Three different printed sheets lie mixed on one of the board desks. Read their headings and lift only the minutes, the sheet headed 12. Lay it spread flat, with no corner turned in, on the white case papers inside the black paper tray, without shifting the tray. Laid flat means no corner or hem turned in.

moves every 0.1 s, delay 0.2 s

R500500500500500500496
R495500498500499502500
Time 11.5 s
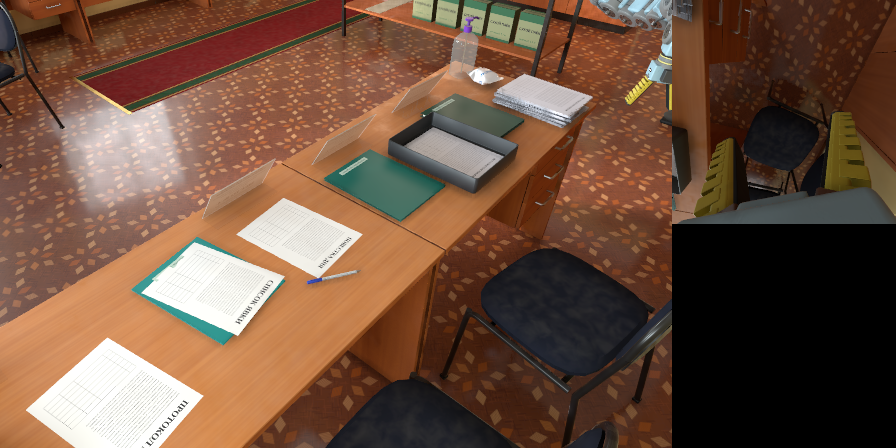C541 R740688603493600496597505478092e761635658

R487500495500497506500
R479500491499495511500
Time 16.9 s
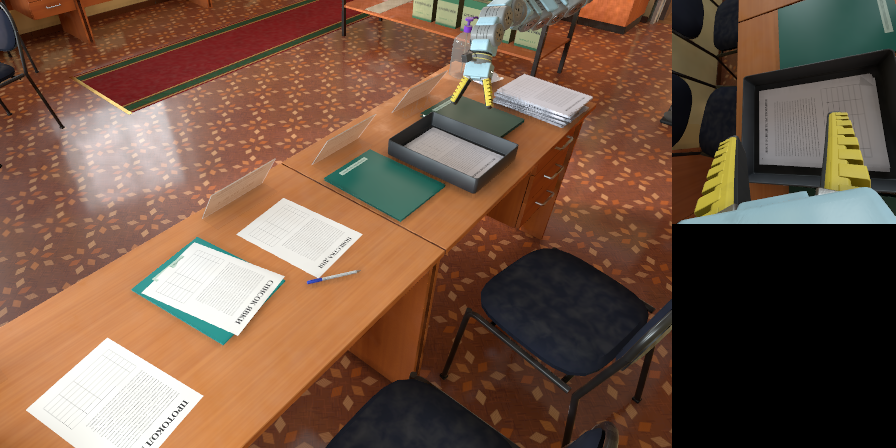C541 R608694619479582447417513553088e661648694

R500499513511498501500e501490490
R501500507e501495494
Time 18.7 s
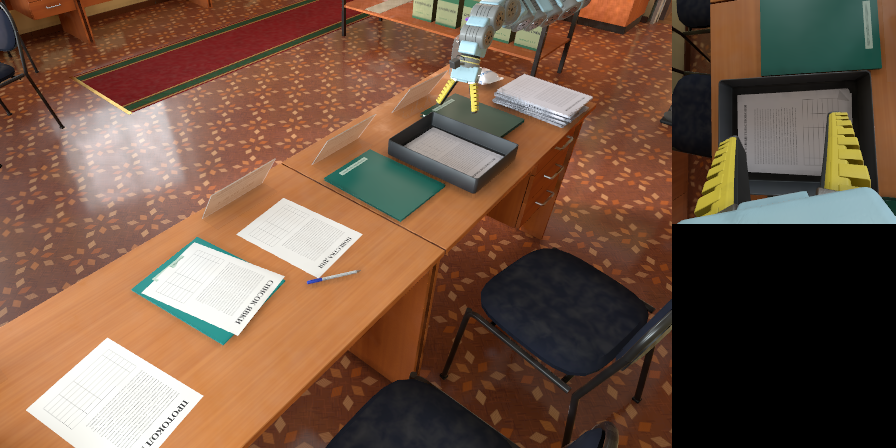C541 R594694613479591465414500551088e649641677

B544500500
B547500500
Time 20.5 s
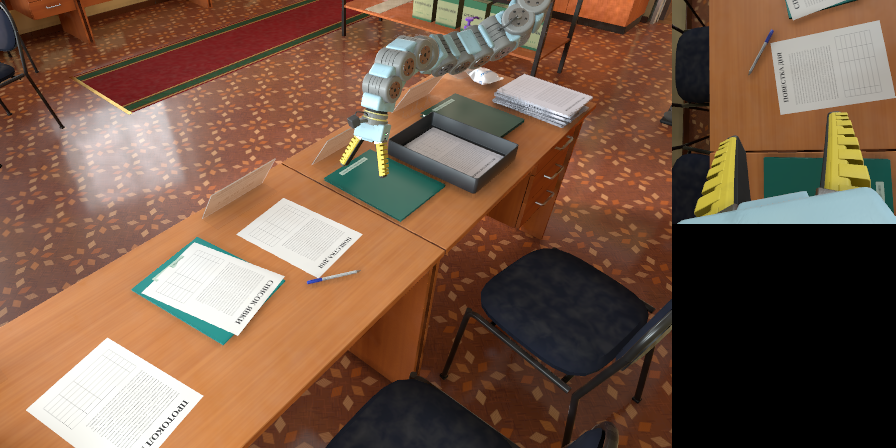C541 R514694526479591465414500551088e571641592

B574499500
B574499501
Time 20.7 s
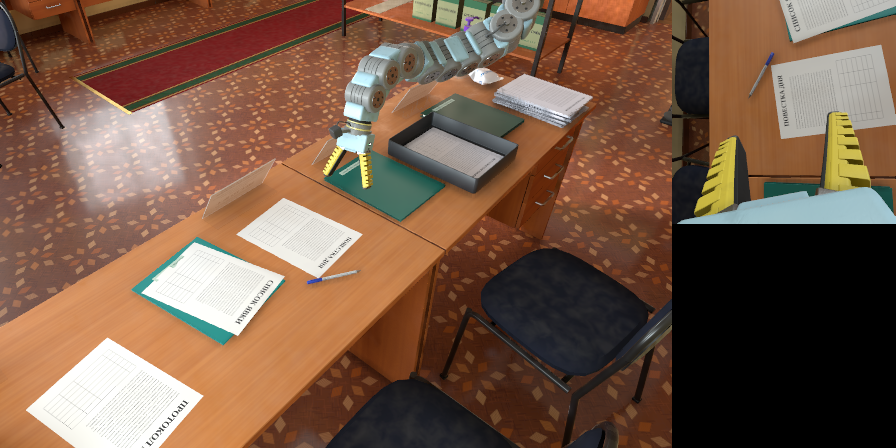C541 R503694514479591465414500551088e559641580

B574500501
B574499501
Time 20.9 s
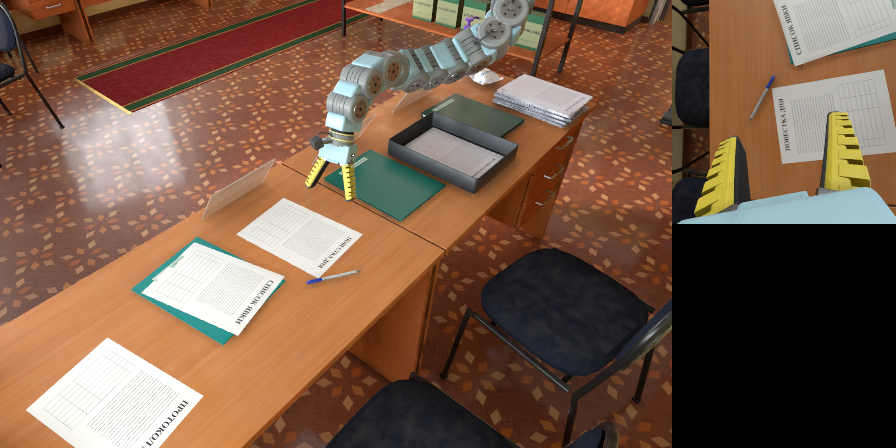C541 R491694502479591465414500551088e548641568

B573499500
B573500500
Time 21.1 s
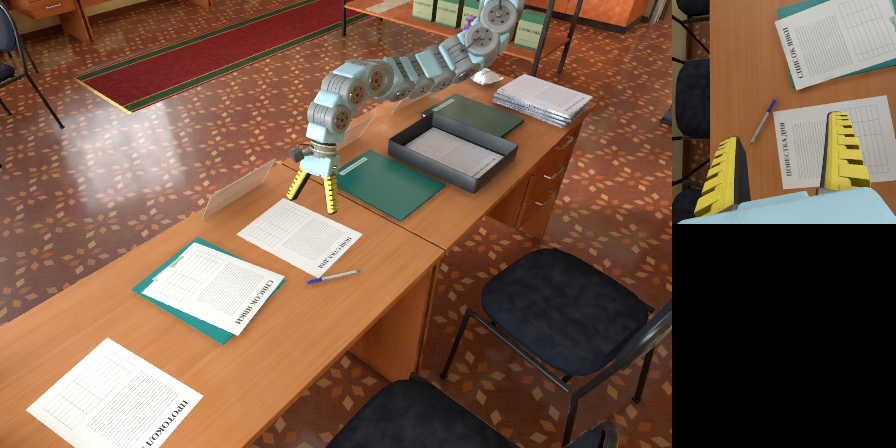C541 R480694489479591464414500551088e537641556

B572499501
B571499501
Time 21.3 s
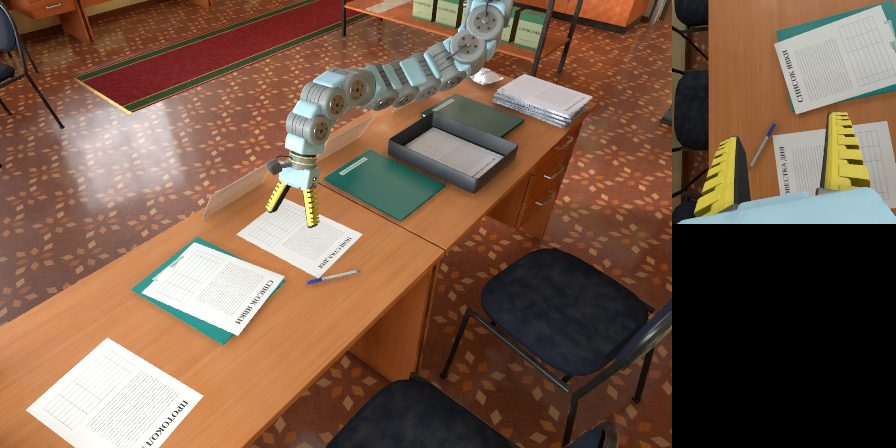C541 R472694481479591465414500551088e525641544

B570499500
B568499500
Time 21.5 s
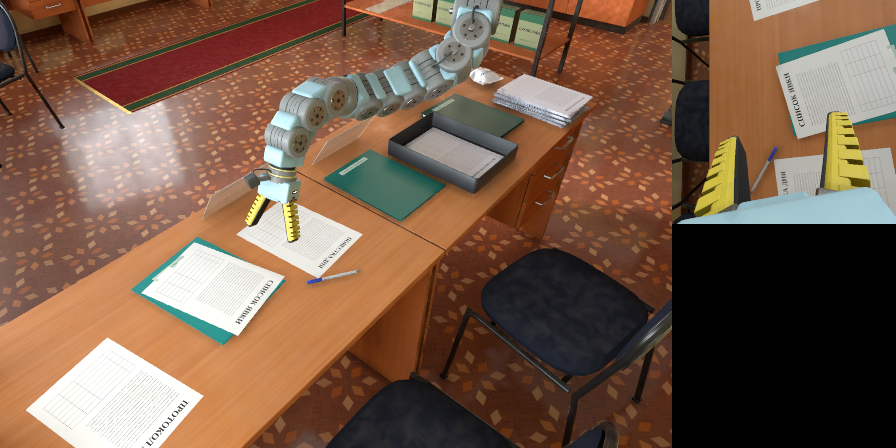C541 R458694466479591465414500550088e514641532

B566499501
B565499501
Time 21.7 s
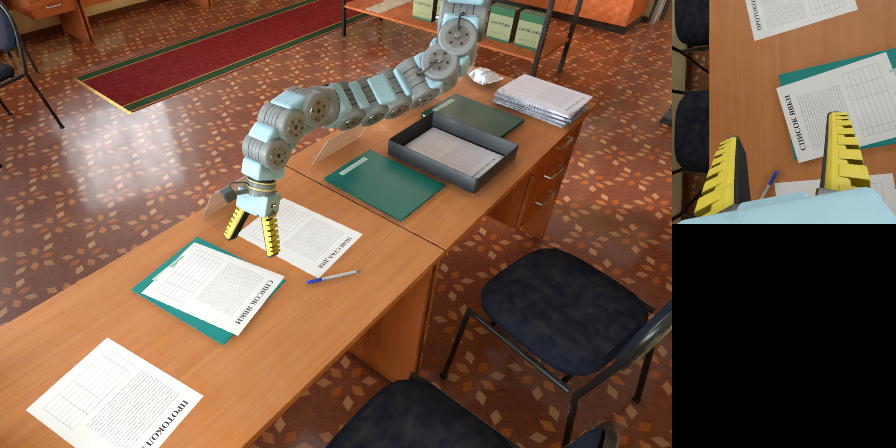C541 R447694454479591464414500550088e504641520

B564500500
B561499500
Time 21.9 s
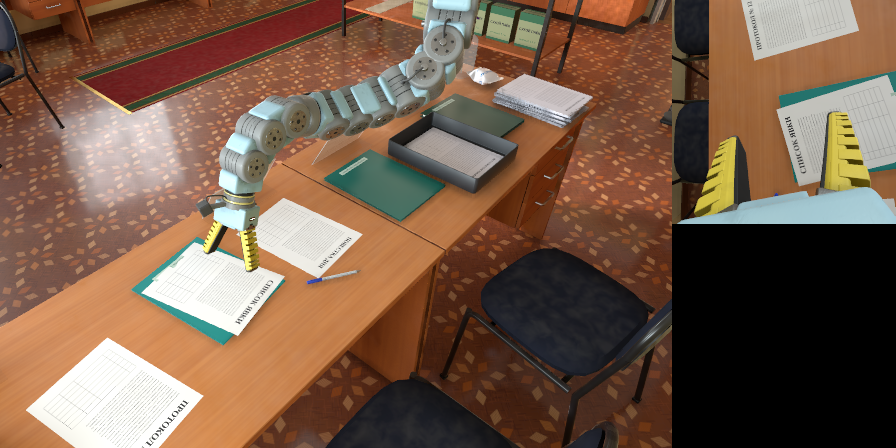C541 R438694443479591464414500550088e493641509

B559499501
B557499501
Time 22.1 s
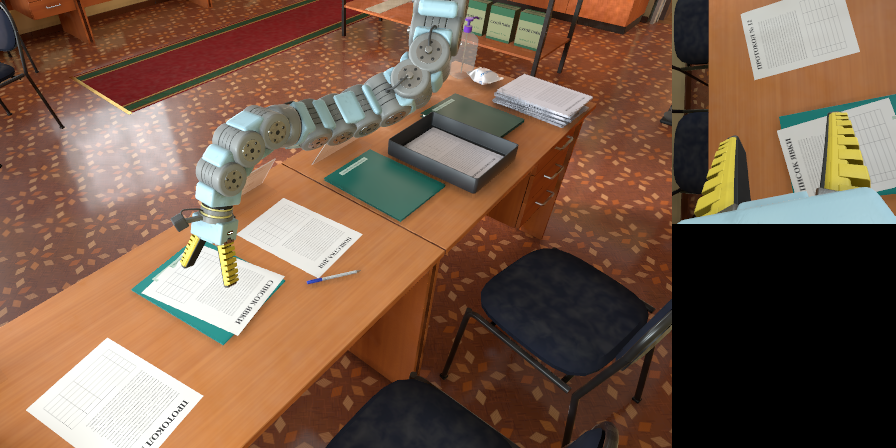C541 R428694433479591464414500550088e484641499

B554499500
B551500500
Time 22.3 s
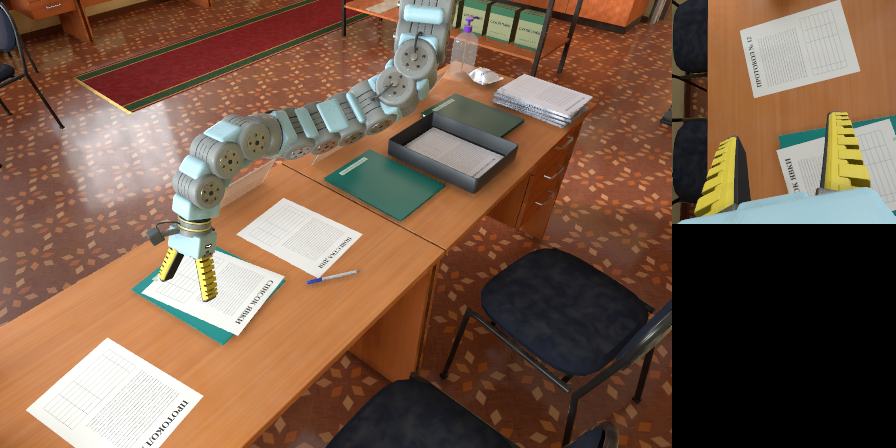C541 R419694423479591464413500550088e475641489

B549499500
B546499500
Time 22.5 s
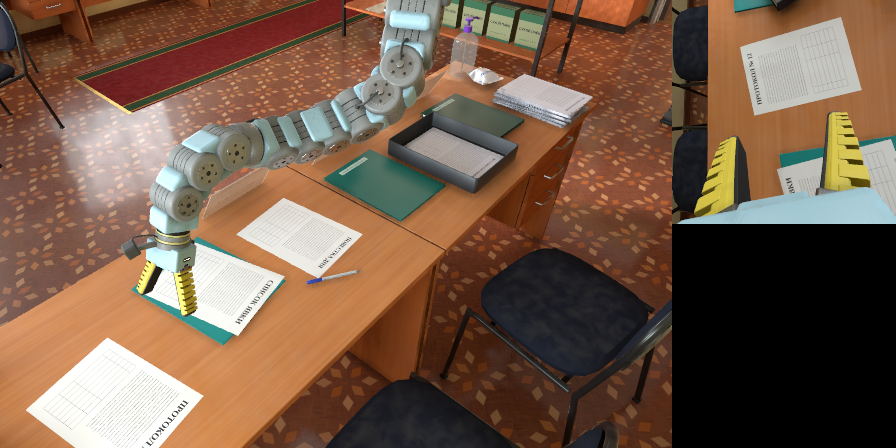C541 R411694415479591465414500550088e466641480

B543500500
B540499501
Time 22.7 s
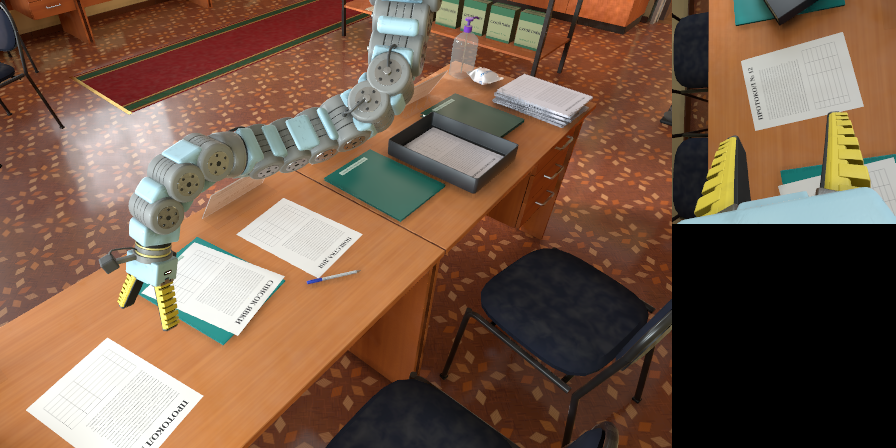C541 R403694407479591464413500550088e459641472

B531499501
hold
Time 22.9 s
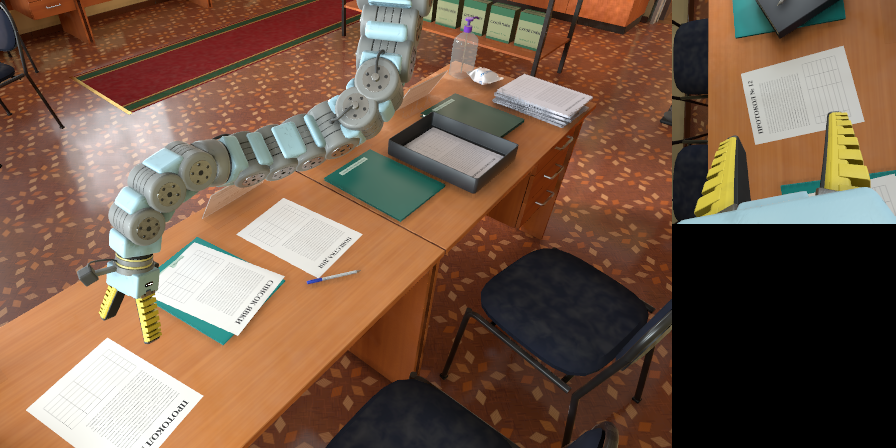C541 R398694400480591464413500550088e452641465

hold
hold
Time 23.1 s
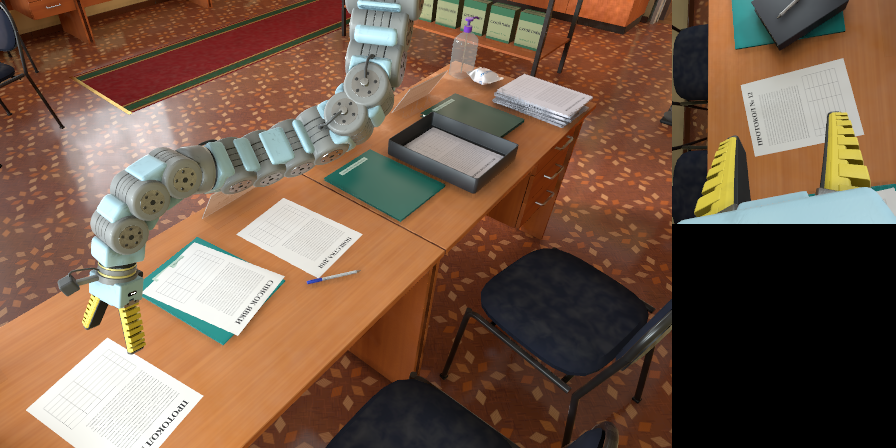C541 R393693395479591464413500550088e447641459

hold
hold
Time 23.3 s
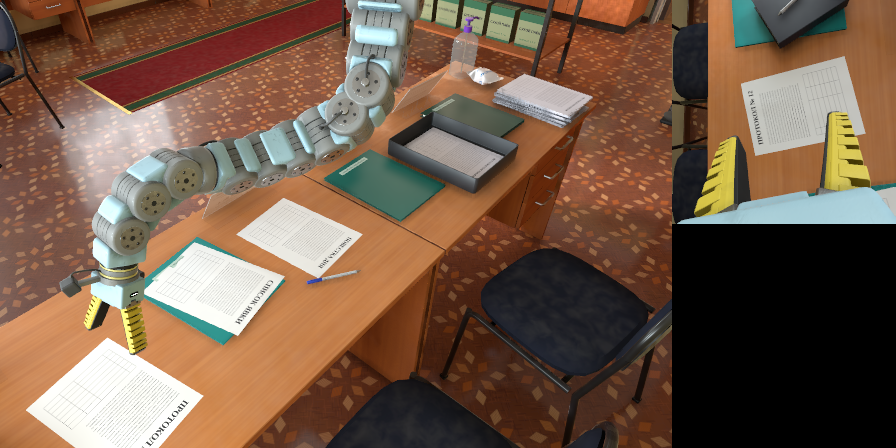C541 R394694396480591465413500550088e447641459

hold
hold
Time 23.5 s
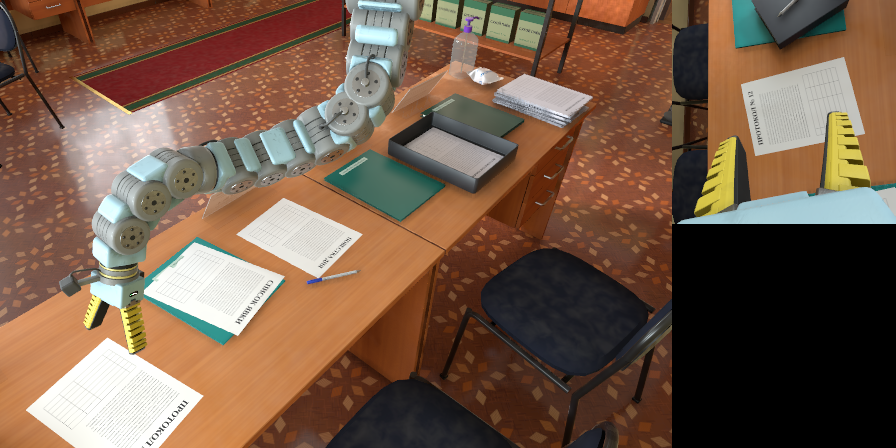C541 R394694396480591464413500550088e447641459

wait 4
R500501500
R500505500e500505500
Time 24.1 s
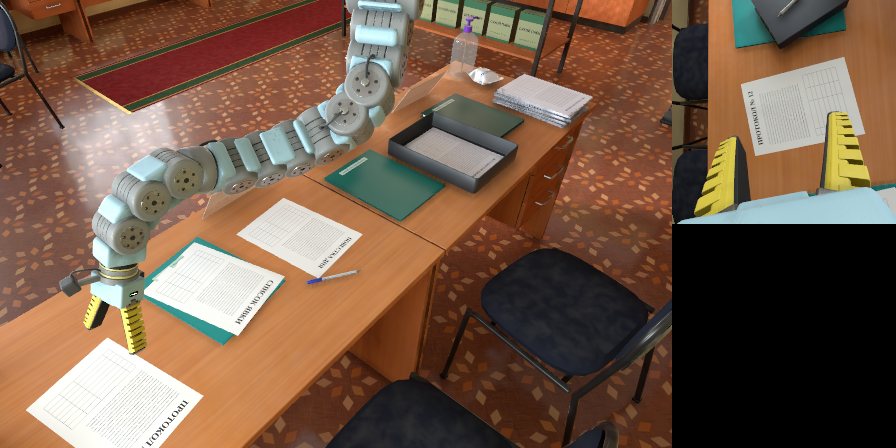C541 R394694396480591464413500550088e447641459

R500512500e500513500
R500519500e500520500
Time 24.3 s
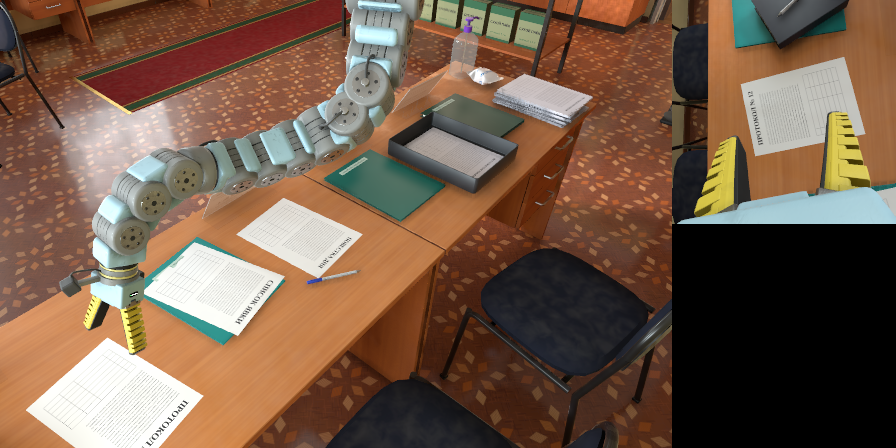C541 R394694396479591464413500550088e447641459

R500524500e500524500
R500528500e501525500
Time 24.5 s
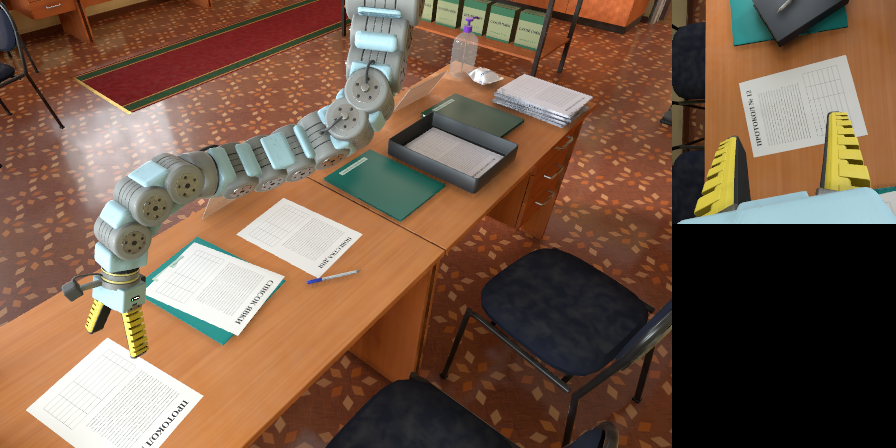C541 R394697396480591464413500550088e447644459

R500525500e501523500
R500522500e501521500
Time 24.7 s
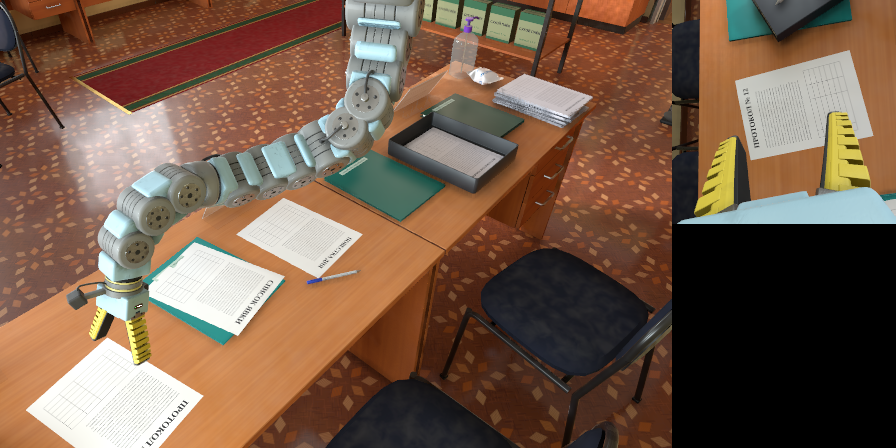C541 R394704396480591464413500550088e447649459

R500522500e500522500
R501521501e500522501
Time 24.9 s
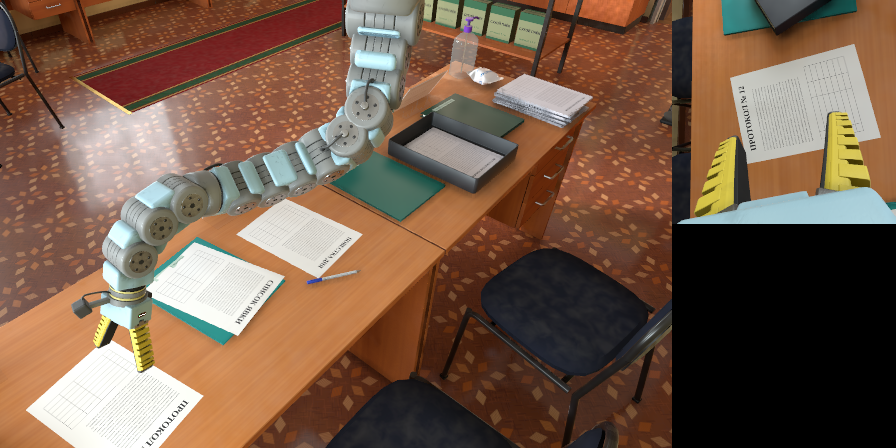C541 R394709395480591464413500550088e447654459

R500520501e500521501
R500519500e500521500
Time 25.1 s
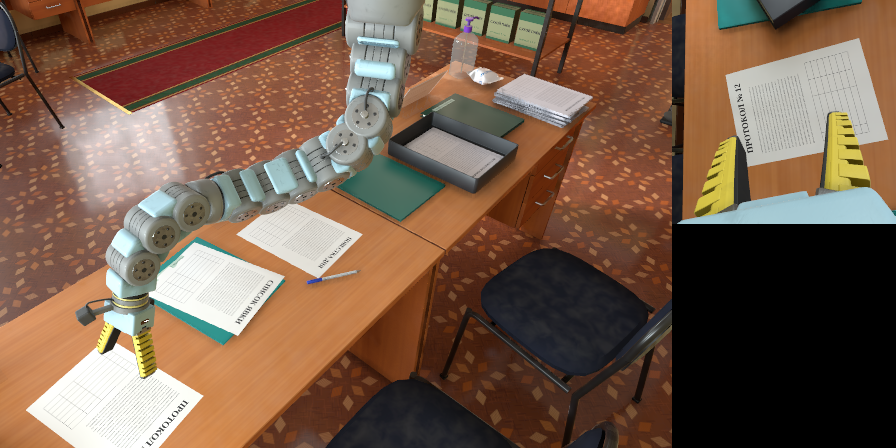C541 R394713395480591464413500550088e447659459

R500515500e499518500
Re498510500
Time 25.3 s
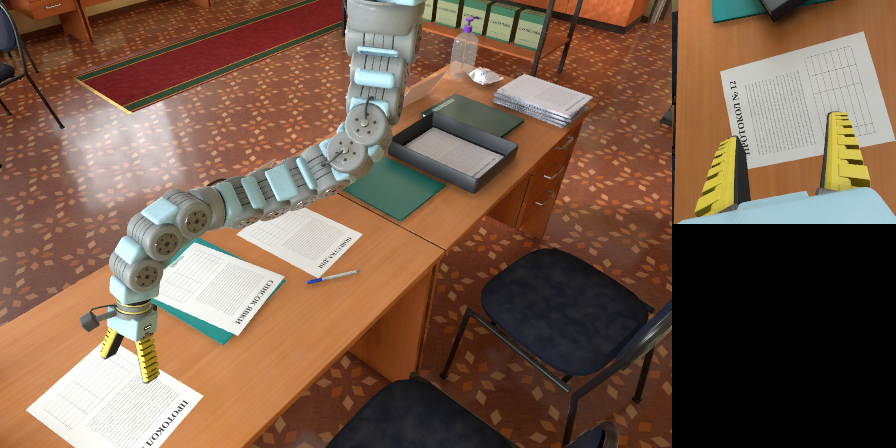C541 R394719396480591464413500550088e447664459

R500501500
hold
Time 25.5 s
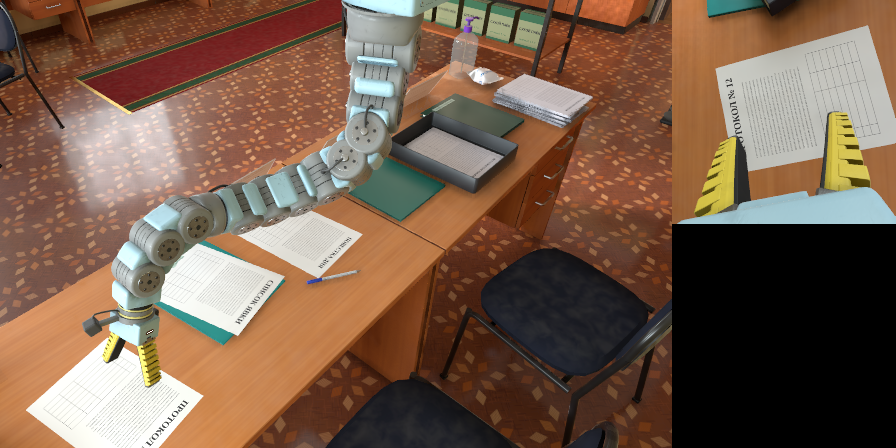C541 R394722396480591465413500550088e447668459

hold
hold
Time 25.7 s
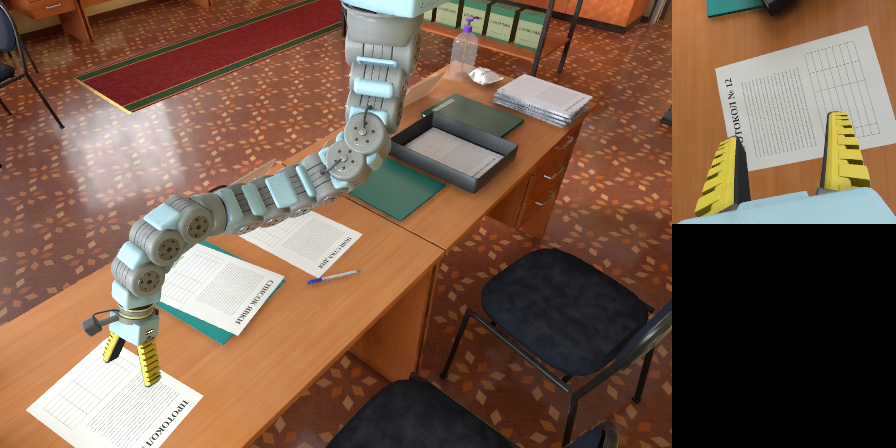C541 R394721396479591465413500550088e447669459

R496507492
R493516484
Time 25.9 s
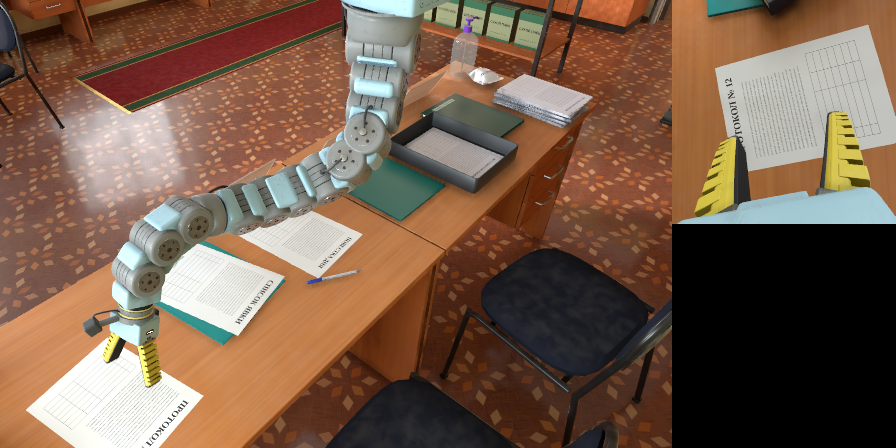C541 R394721396480591465413500550088e447669459

R493522476500501500500e503500469
R491526476e500499467
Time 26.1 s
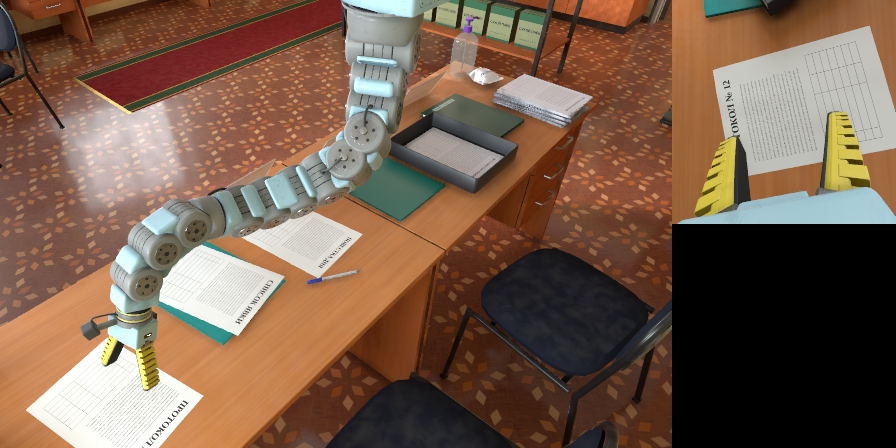C541 R392724394480591464413500550088e447669457

R492525479e499495471
R495522485e499494479
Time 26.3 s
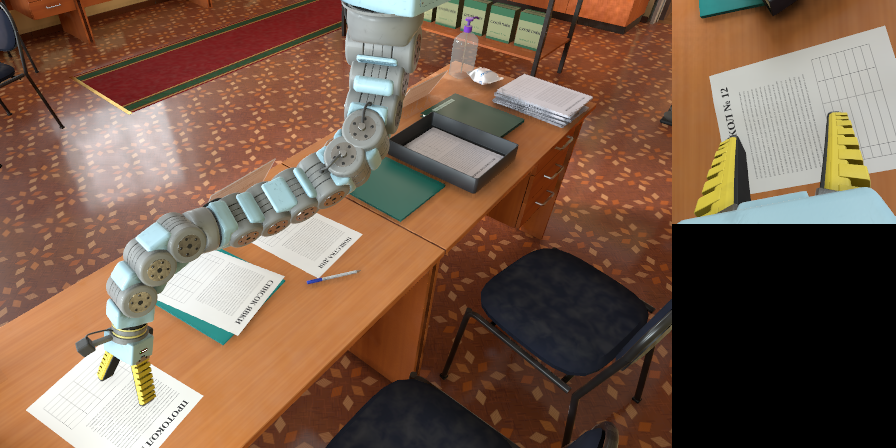C541 R390729388480591465414501551088e447668450

R498517494
R499511499
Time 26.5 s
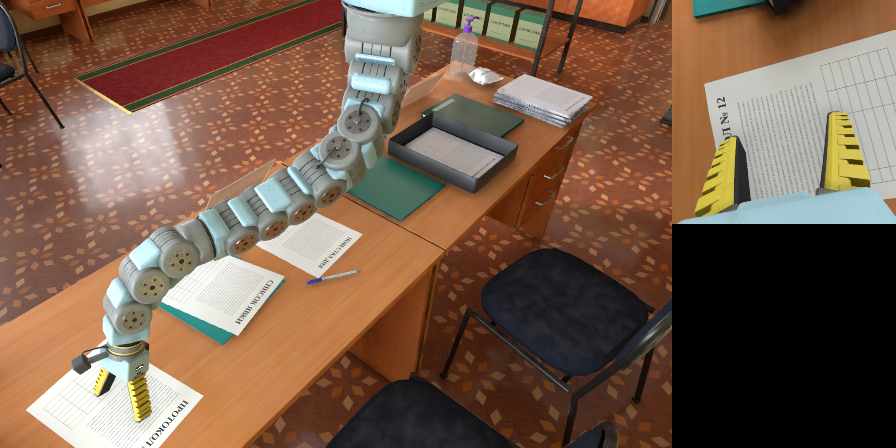C541 R389735384480591464414501551088e447667443

R500507500
hold
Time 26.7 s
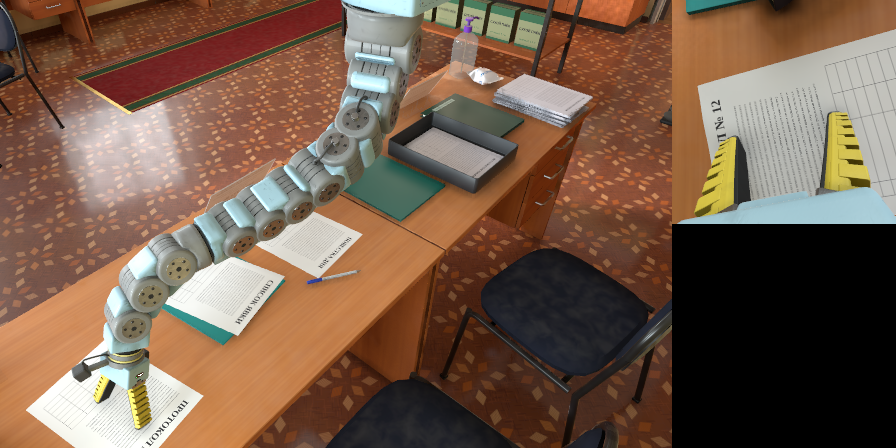C541 R388738383480591465414500551088e446665440

hold
hold
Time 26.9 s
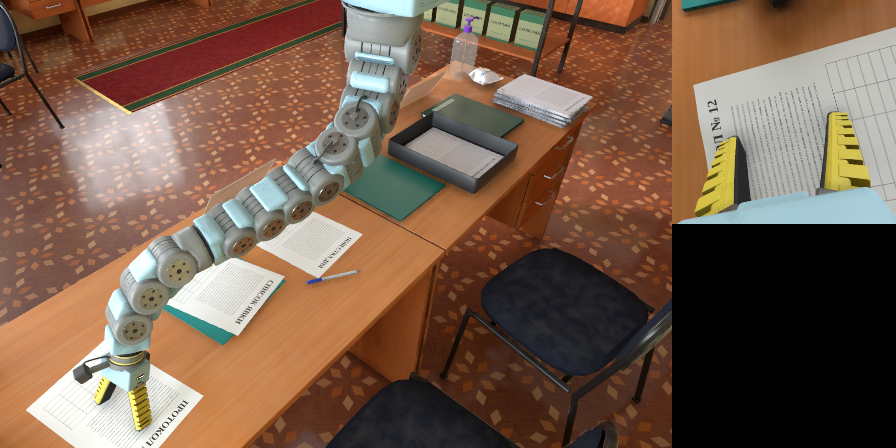C541 R388739383479591465414500551088e446665439

R501502500
R500504500
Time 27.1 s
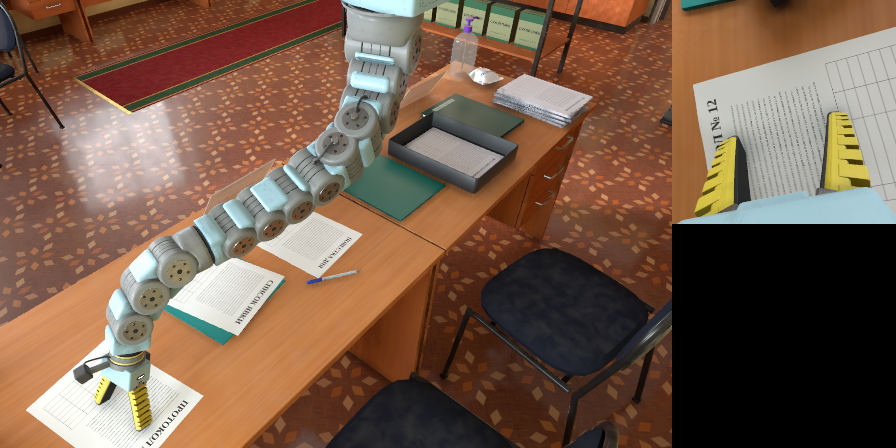C541 R388739383479591465414500551088e446666439

R500505500
R499505500
